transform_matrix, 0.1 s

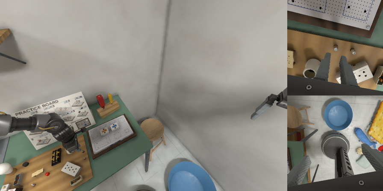R 309 -398 546, 0 0 -100, -64 -76 0, 110. L 414 436 85, 0 0 -100, -85 -52 0, 21. Base. Head 1 43. Camera 131 3 834, 73 1 -68, 1 -100 0
right matrix: 0.765 -0.644 -0.003 0.309 -0.644 -0.765 0.001 -0.398 -0.003 0.001 -1.000 0.546; gripper: 0.110
left matrix: 0.522 -0.853 -0.001 0.414 -0.853 -0.522 -0.004 0.436 0.003 0.003 -1.000 0.085; gripper: 0.021
base: 0.000 0.000 0.000
head: 0.015 0.755

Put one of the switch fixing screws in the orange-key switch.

right matrix: 0.765 -0.644 -0.005 0.310 -0.644 -0.765 0.002 -0.400 -0.005 0.001 -1.000 0.545
left matrix: 0.523 -0.853 -0.002 0.414 -0.853 -0.523 -0.003 0.437 0.001 0.003 -1.000 0.077
